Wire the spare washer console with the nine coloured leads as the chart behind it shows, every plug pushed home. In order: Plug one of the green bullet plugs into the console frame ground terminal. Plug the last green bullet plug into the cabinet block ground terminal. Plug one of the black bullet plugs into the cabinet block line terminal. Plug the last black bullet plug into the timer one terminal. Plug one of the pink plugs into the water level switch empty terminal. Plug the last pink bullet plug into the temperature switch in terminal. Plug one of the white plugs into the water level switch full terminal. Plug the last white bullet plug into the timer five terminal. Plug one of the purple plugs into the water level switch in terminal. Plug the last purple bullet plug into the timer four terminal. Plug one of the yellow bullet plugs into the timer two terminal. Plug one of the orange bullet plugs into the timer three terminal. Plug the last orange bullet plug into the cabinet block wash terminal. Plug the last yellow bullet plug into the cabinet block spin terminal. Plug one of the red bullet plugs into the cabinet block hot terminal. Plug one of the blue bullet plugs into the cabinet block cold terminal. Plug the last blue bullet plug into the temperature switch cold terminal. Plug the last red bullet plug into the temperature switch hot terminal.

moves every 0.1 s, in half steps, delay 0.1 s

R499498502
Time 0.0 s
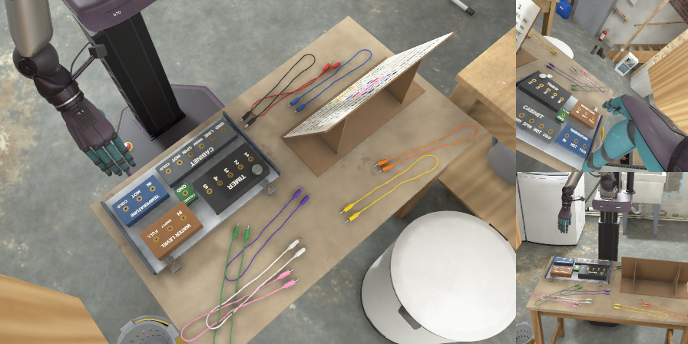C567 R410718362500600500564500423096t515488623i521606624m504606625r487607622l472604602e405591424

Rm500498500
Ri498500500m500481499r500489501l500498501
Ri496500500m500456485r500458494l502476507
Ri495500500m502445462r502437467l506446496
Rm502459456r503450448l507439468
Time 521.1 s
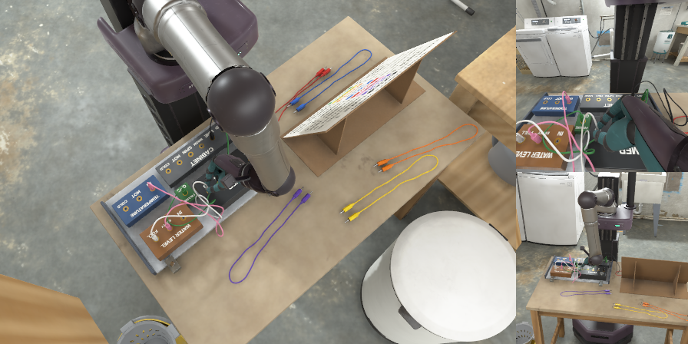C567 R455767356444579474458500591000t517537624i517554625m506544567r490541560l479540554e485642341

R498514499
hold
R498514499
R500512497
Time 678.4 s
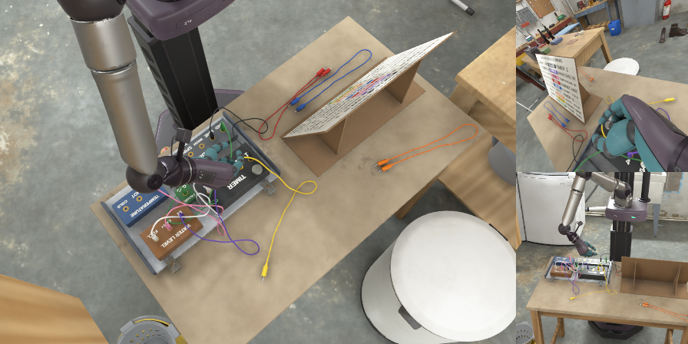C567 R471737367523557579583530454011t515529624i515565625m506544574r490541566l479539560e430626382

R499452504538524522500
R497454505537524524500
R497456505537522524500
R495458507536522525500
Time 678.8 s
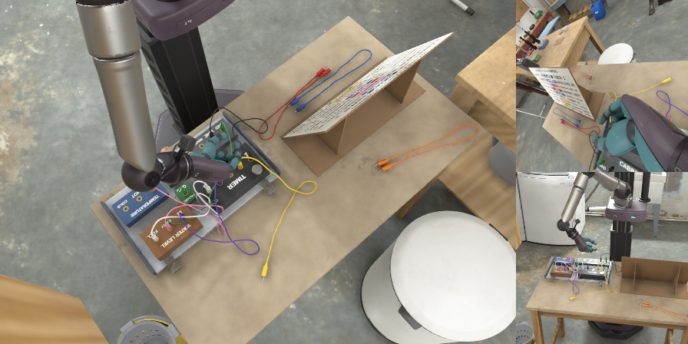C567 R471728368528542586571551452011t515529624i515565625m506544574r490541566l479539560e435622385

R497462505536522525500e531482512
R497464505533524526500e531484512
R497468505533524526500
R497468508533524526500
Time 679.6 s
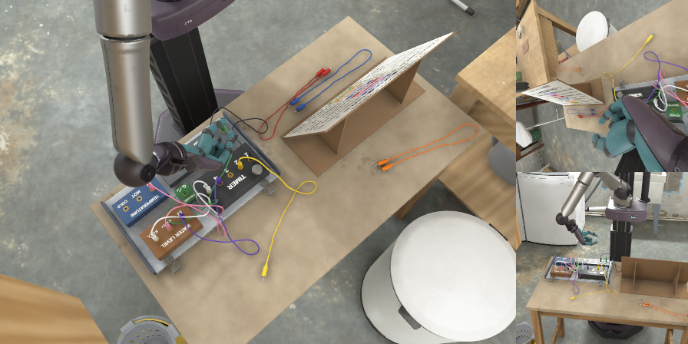C567 R471716369544517588538586465011t515529624i515565625m506544574r490541566l479539560e443616389

R495480507531524529500
R494482508530524531500
R494484508530524531500
R496488509530524531500
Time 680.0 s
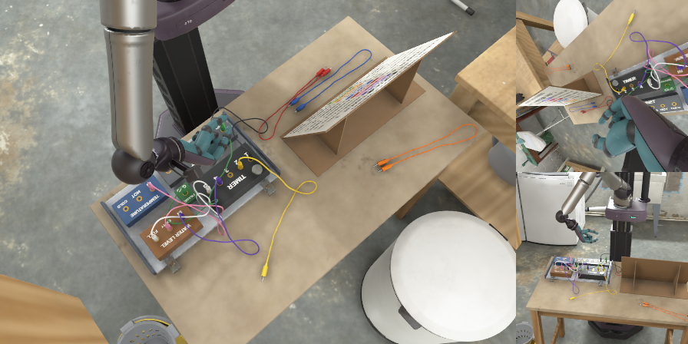C567 R470712370554510584518596478011t515529624i515565625m506544574r490541566l479539560e446614391

R496490509530524531500
R497492508528524532500
R495492507528524532500
R497494508528524532500
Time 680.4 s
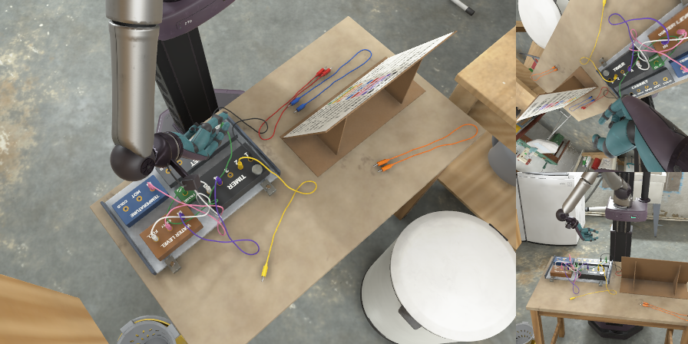C567 R470710371564507577497600494011t515529624i515565625m506544574r490541566l479539560e450613392

R494498508526524533500
R496500509526524533500
R496502509524524535500
R496504509524524535500
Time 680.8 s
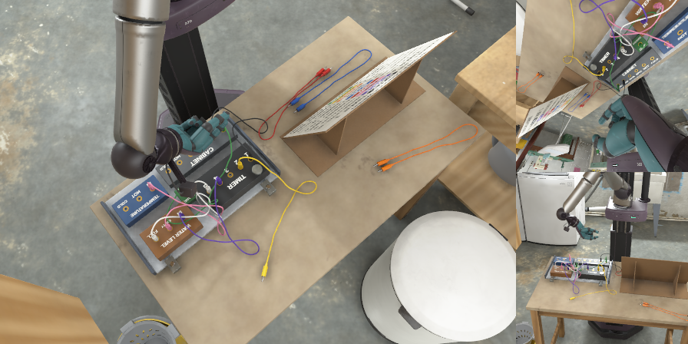C567 R470710371573509568478597511011t515529624i515565625m506544574r490541566l479539560e453613393

R496506509524524535500
R496508509524524535500
R496510509523524536500
R497514508523524536500
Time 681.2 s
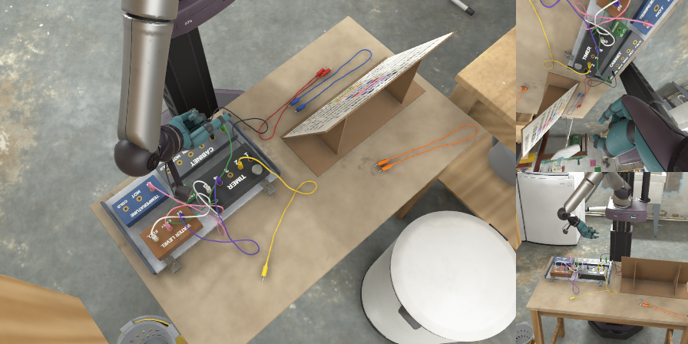C567 R469711372580515559462588529011t515529624i515565625m506544574r490541566l479539560e457613394

R497516508522524538500e534512500
R497518508521524537500e536514498
R499518509521524537500
R499520509521524537500
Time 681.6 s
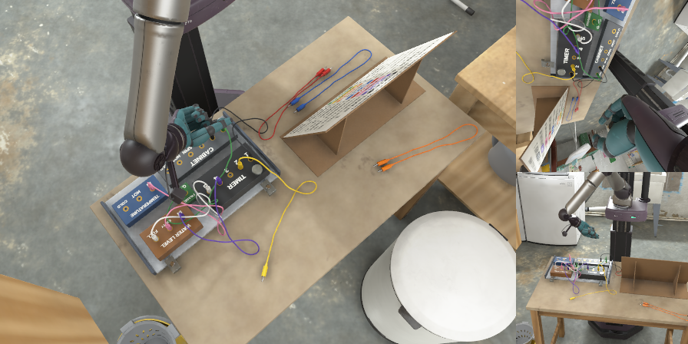C567 R469714373583526550450573546011t515529624i515565625m506544574r490541566l479539560e462615394

R499522509519524538500
R497526508519524538500
R497528508518526537500
R497532508518526537500
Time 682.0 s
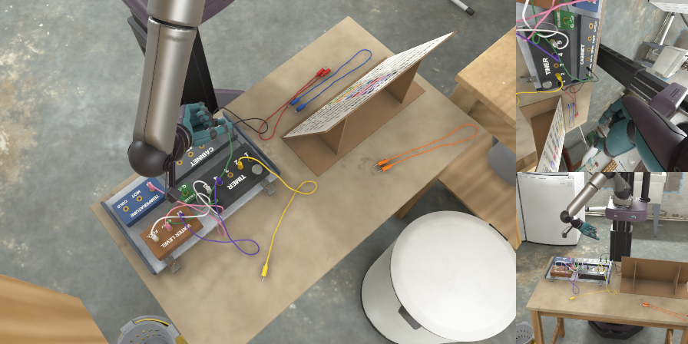C567 R469719373582539542443555561011t515529624i515565625m506544574r490541566l479539560e467617394

R500532507517524539500
R500536507517524539500
R501536508515524540500
R500538507515526540500
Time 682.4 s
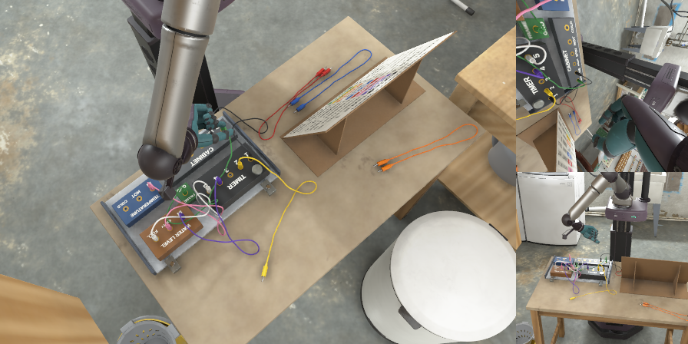C567 R469725374578553534443535574011t515529624i515565625m506544574r490541566l479539560e473622393

R500538507515526540500
R501540506514524539500
R501538506514524539500
R501538506512522535500
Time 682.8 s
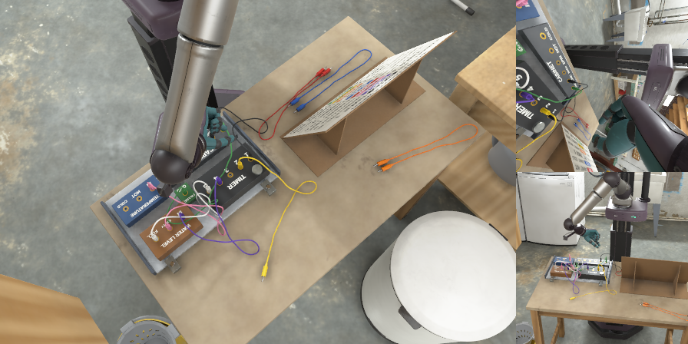C567 R469732375568567529449515585011t515529624i515565625m506544574r490541566l479539560e478627392

R501538506510520531500
R501532506507514522500
R499520504
hold
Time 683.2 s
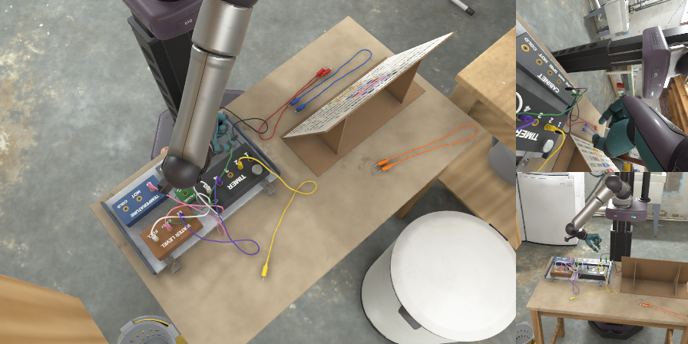C567 R469739375557578526457501590011t515529624i515565625m506544574r490541566l479539560e483633391

hold
hold
B501501500
B507505500
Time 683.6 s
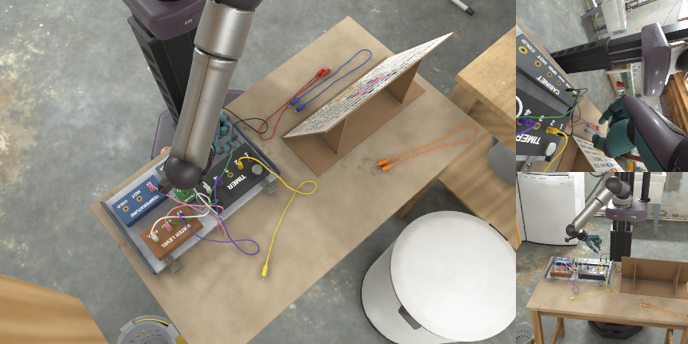C567 R469740375556579526459500591011t515529624i515565625m506544574r490541566l479539560e483634391

B518512500
B530520499
B540527499
B546532499
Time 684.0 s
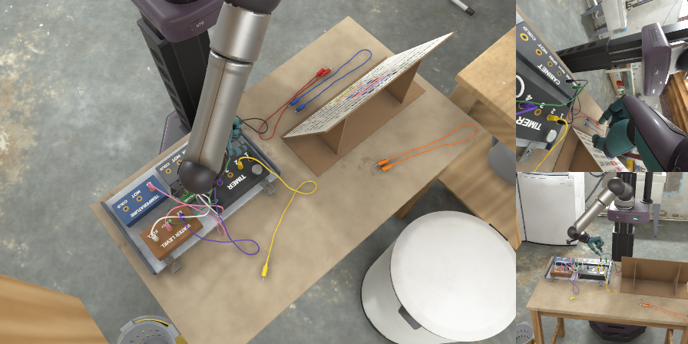C567 R479740372557578526459500591011t515529624i515565625m506544574r490541566l479539560e491634389

R502500501 B548534499
B546532498
B541528499
B533522499
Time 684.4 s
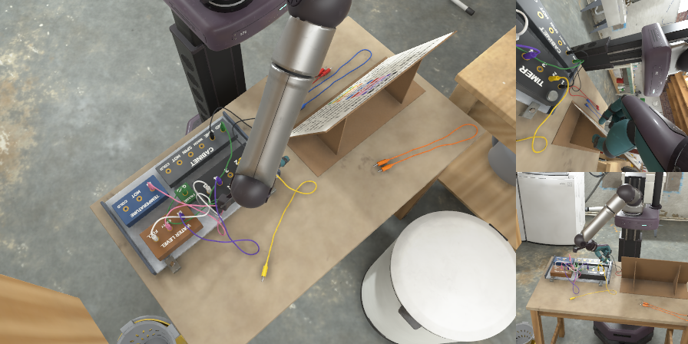C567 R503740365556579526459499591011t515529624i515565625m506544574r490541566l479539560e514634382

B522515499
B510507500
hold
hold
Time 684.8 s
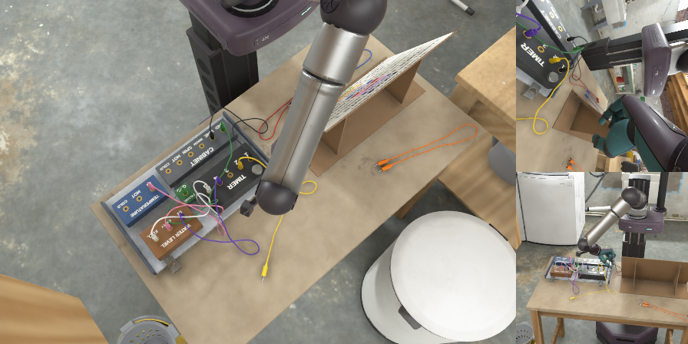C567 R512740363556579526459500591011t515529624i515565625m506544574r490541566l479539560e526634378

hold
hold
hold
hold
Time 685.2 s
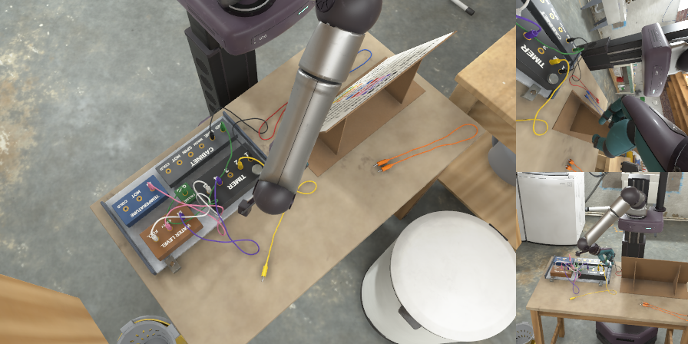C567 R512740363556578526459500591011t515529624i515565625m506544574r490541566l479539560e526634378

hold
R510500482
R522500464494498501500
R538500446482494505500
R548500438469488505500
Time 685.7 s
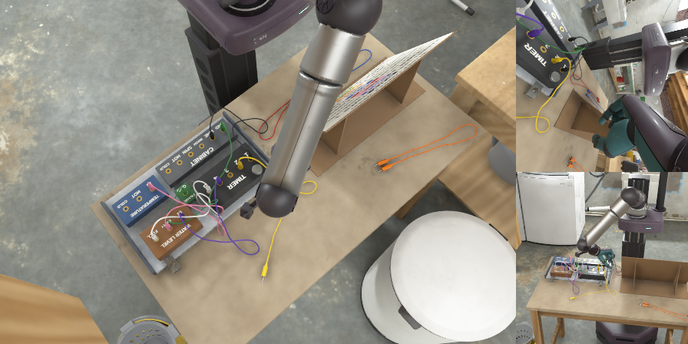C567 R513740360556579525459500591011t515529624i515565625m506544574r490541566l479539560e526635378

R562498429461484507500
R575494421457482506500
R591492415455480505500
R603490416456480503500
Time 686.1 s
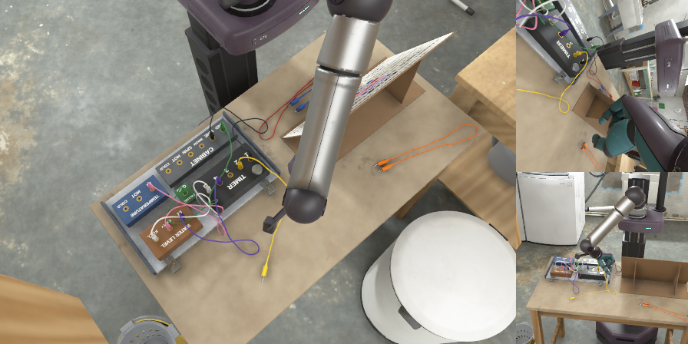C567 R523740348552584514451516586011t515529624i515565625m506544574r490541566l479539560e531633382

R613486423457480502500e546504539
R619484432461480500500e546508539
R624484445462480498500
R629486456466480496500
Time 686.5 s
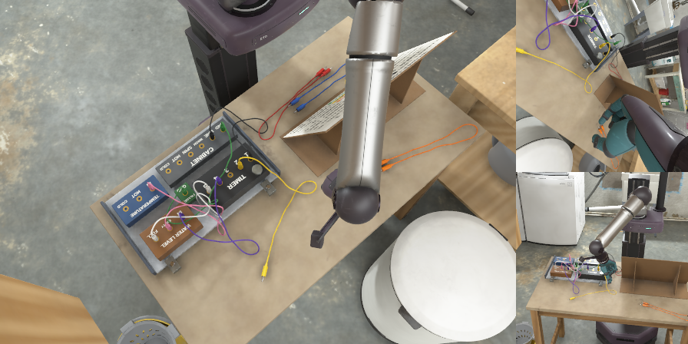C567 R541739334550587499441534573011t515529624i515565625m506544574r490541566l479539560e538633389

R632490468469482495500
R634498479472484495500
R634512497476490493500
R626532512483496493500
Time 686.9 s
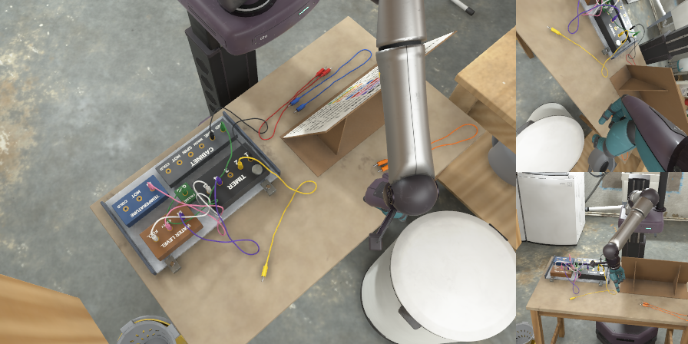C567 R563737327552585489435548559011t515529624i515565625m506544574r490541566l479539560e545636395

R592560533497508493500
R549582549510518497500
R501582562522526501500e515544496
R469568571530530502500
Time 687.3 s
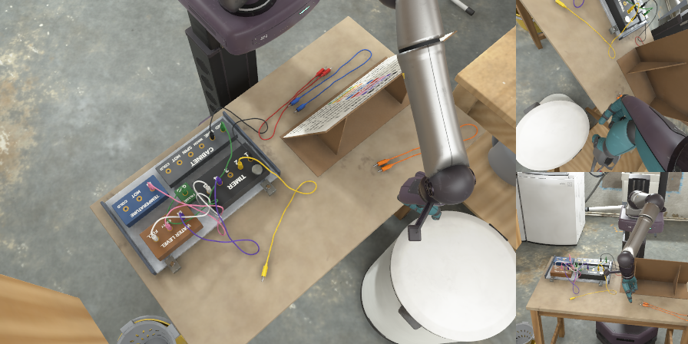C567 R581746331554583484437552558011t515529624i515565625m506544574r490541566l479539560e550642397

R452544579537530504500
R446530587541528504500
R448520595544524504500
R455516603545522502500
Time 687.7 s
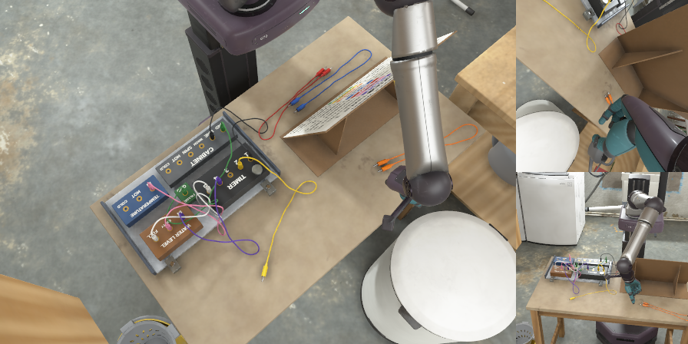C567 R575755344550586491448538576011t515529624i515565625m506544574r490541566l479539560e550645396

R463516611546518498500
R473518618547514496500
R483520618547508489500e493518483
R492524609545502485500
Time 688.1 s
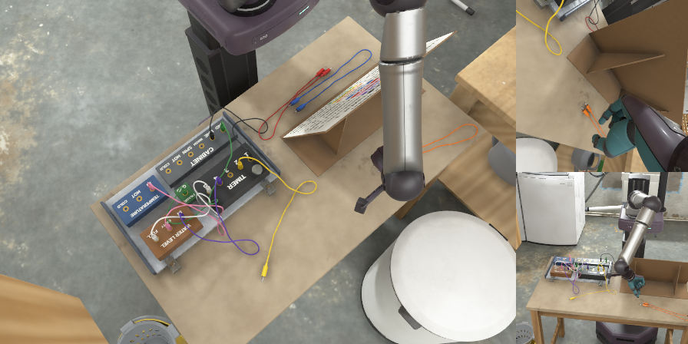C567 R569759362550586508458516589011t515529624i515565625m506544574r490541566l479539560e548643394

R498538587532500486500
R501550562519498491500
R500554534
R499548516
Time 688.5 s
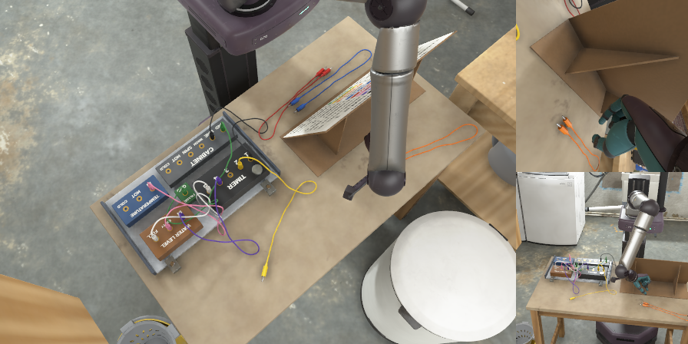C567 R568764379556579524459501591011t515529624i515565625m506544574r490541566l479539560e548649391

R497532505
hold
hold
hold
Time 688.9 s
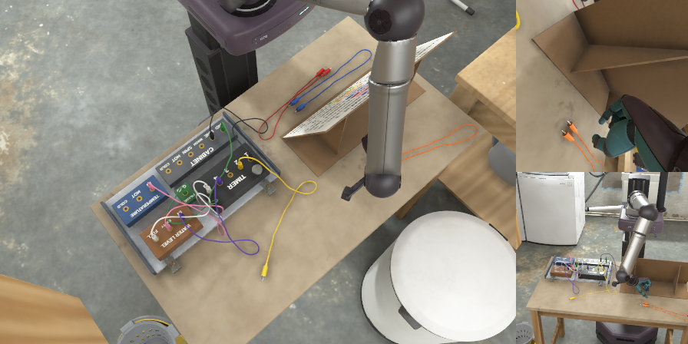C567 R569771381556579525459500591011t515529624i515565625m506544574r490541566l479539560e548654390

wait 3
R496498499
hold
hold
R494516501505502496500
R494532501511504491500
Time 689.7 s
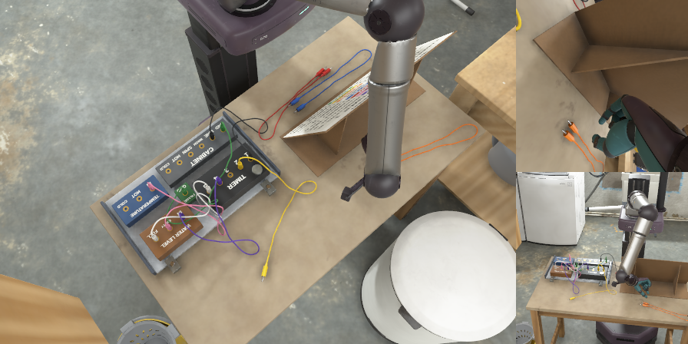C567 R568771380556579525459500591011t515529624i515565625m506544574r490541566l479539560e548654390

R494548501515506486500
R496552499516506484500
R496552502
R496548502506502495500
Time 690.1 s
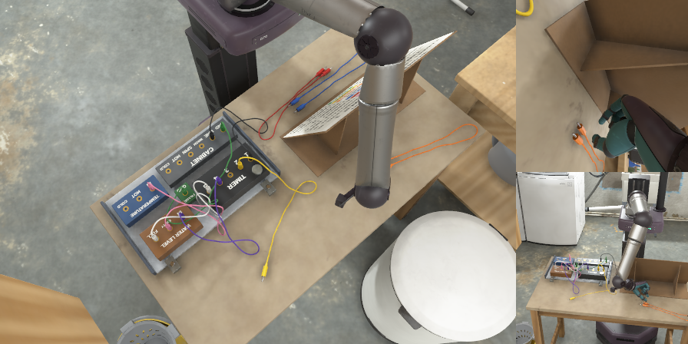C567 R568779381562572530461495592011t515529624i515565625m506544574r490541566l479539560e545662385

R499538502
R499530502
R500518497
R499510494t500500501
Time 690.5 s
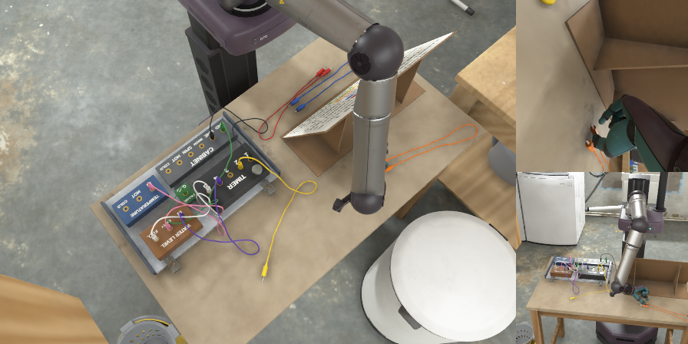C567 R568785381563571531462494592011t515529624i515565625m506544574r490541566l479539560e543670382

R500508493
R501510496
Rt502497501
hold
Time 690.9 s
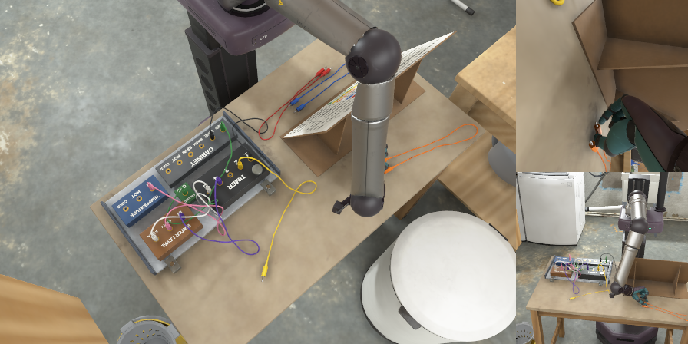C567 R568786380564571531462494592008t512532624i515566625m506544574r490541566l479539560e542672382

R500506500t503502501i500496500
hold
Rt503503500
Rt503505500i501494500
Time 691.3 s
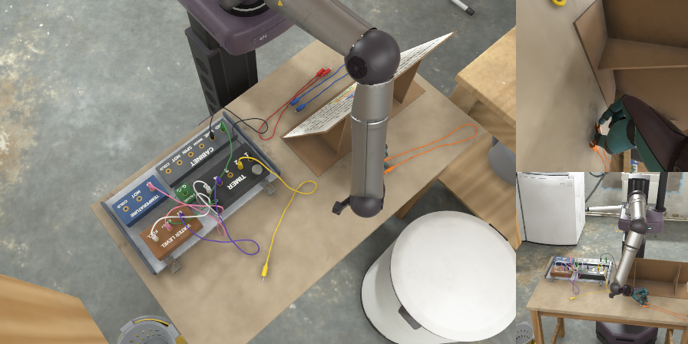C567 R568786380564571531462494592007t512533624i515566626m506544574r490541566l479539560e542673381

Ri501493500
Rt503505500i501492499
Rt503505500i501490499
Rt503505500
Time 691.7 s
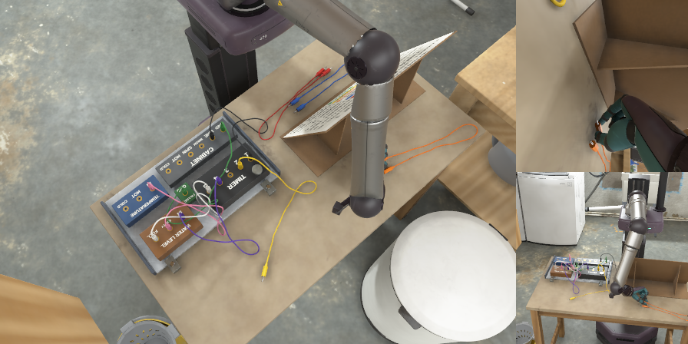C567 R568786380564570531462494592002t512537624i515564627m506544574r490541566l479539560e542673381

Rt503505500i502489499
R502508501t502501499i501491498
Rt503505498i502488496m500500499r500500499l500500499
Rt503509497i503484495m500500497r500500497l500500497
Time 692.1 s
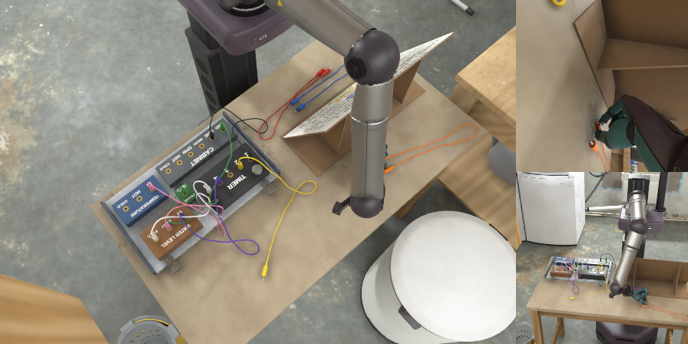C567 R568786380564570532462493592000t513539625i515563627m506544574r490541566l479539560e542673381

hold
Rm500500497r500500497l501500497
Rm500500497r500500497l501501498
Rm500500497l501501498
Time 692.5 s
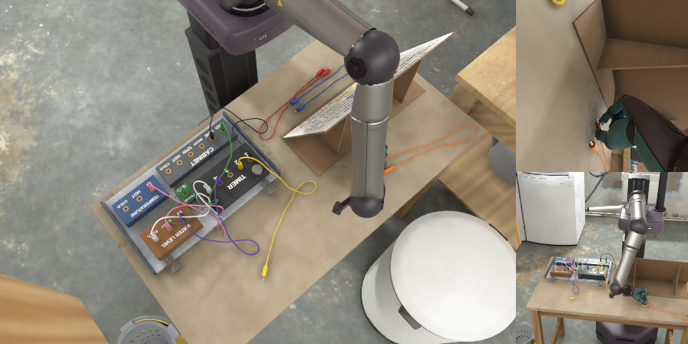C567 R568786380564570532461493592000t513540624i515562627m506544571r490540563l479539556e542673381

Rm500500497r500500497l500500498
hold
Rm500500497r500500497l500500498
R502502501
R500498500e507494507
R495496494m500500497r499501498l500501499e503498502
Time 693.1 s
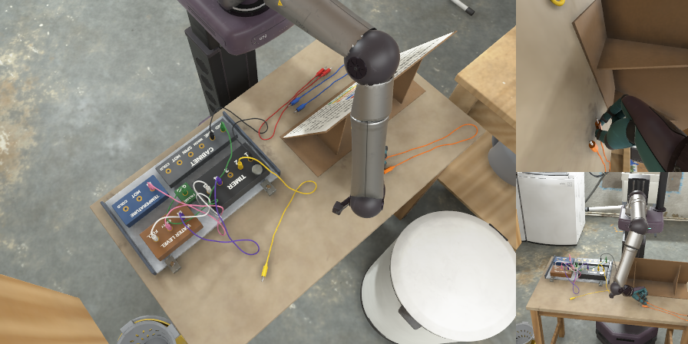C567 R568786380563570532462493592000t513540624i515562627m507544566r491540558l479540553e542673381

R486496488e497496498
R476498478498502499500e490504490
R467498470498506499500t501506498i501490497m500501500r500502499
R459498457500514500500t501505498i501492497m500500502r500501501l500500501
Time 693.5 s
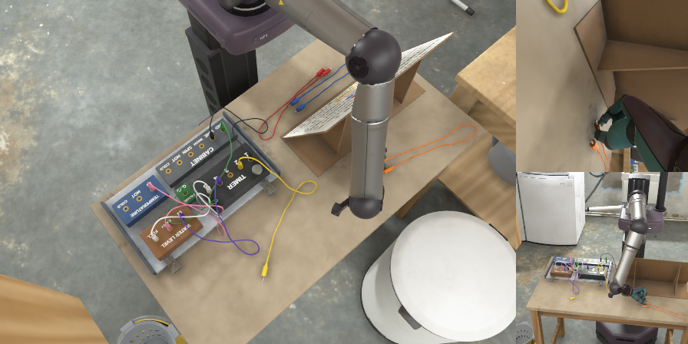C567 R567786378564571531462494592000t514539625i516560627m507544563r490541557l478541552e542672381

R454498448500522500500m500500503r500500502l500500502
R448500439500532500500t501507498i501493498m500499503r500499503
R446500435500540500500l501499502
R442498433498544499500
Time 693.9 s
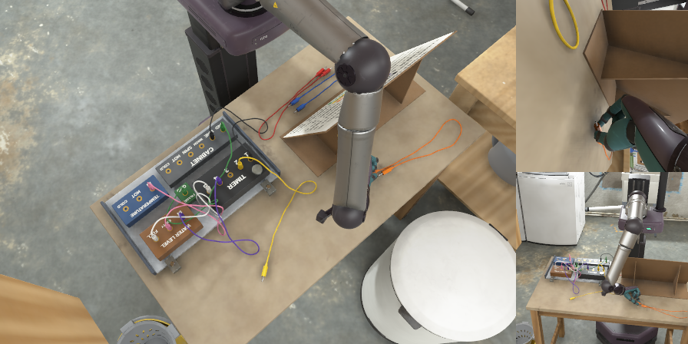C567 R560786370567571524472494596000t514537625i516559626m507544566r490542559l478541553e536673376

R438498435498546499500
R433498438500548500500e439492465
R432500440500548500500e440496467
R433500446500542500500m500500501r500500501e442496471
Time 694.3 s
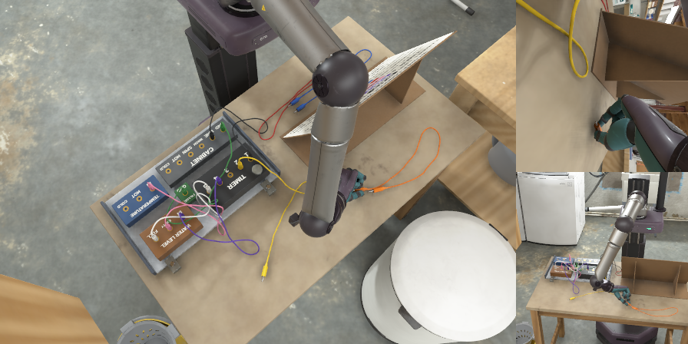C567 R550786358571571505498495600000t514537625i516559626m507544567r490541560l479540555e525671369

R435500450500536500500e447502475
R443500455500526500500e453506479
R450498463500516500500
R462498471
